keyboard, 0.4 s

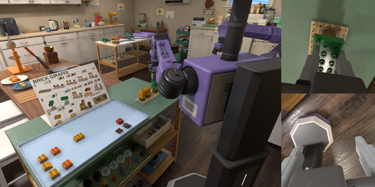R 501 327 1049, 0 100 0, 94 0 33, 94. L 106 509 1191, 0 100 0, 76 0 -65, 30. Base. Camera 618, -1 46 89, 100 2 0

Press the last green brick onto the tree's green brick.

L> f13 x9
